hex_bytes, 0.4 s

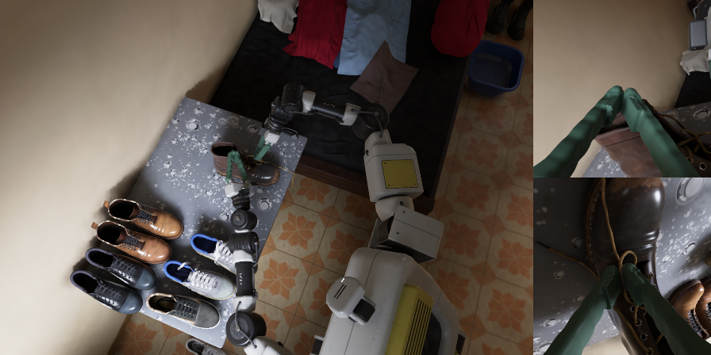R -91 1442 682, -43 82 -37, 8 -37 -93, 2. L -171 1314 629, -17 -8 98, 69 70 18, 0. Camera 1540, -3 93 38, 100 4 0

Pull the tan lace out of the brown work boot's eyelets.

85C89476C8906DB733FFF7FE7FE7FF800800800FF1
